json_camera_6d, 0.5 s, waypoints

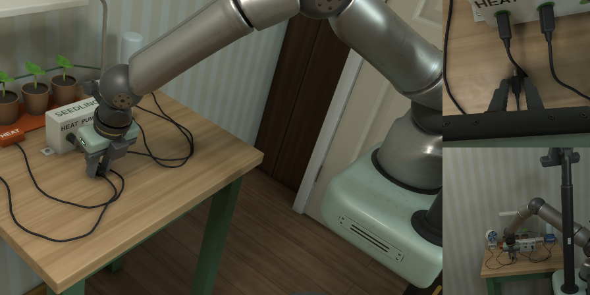R -250 41 925, -36 65 66, 67 -31 67, 25. Camera 1390, 18 -81 -56
{"arm": {"position": [-0.250, 0.041, 0.925], "rotation": [-0.642, -0.693, 0.329, 0.675, -0.307, 0.671], "gripper": 0.025}}

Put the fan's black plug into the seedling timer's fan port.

{"arm": {"position": [-0.249, 0.036, 0.922], "rotation": [-0.644, -0.690, 0.330, 0.675, -0.308, 0.671], "gripper": 0.000}}
